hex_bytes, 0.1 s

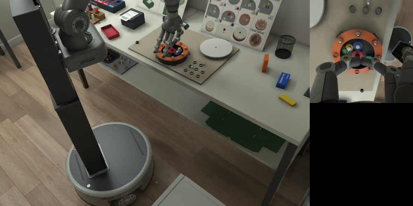R 22 902 1310, -2 100 -2, -68 -2 -73, 0, tips 0 -13 158, 30 110 168, 0 7 160, -30 114 166. Base. Camera 1847, -7 72 69, 100 9 0

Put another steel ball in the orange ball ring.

826806801800800800FFF8007ED7FE80080080080080D800800800800800800800
